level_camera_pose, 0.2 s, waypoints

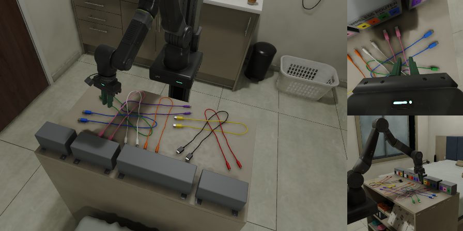R -230 768 757, -9 99 -14, -84 0 55, 19. Base. Camera 1739, 5 74 67, 100 -7 0
R443692439491599486416500555019 B500500500

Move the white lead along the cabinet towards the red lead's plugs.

R448695453491599486418500557020
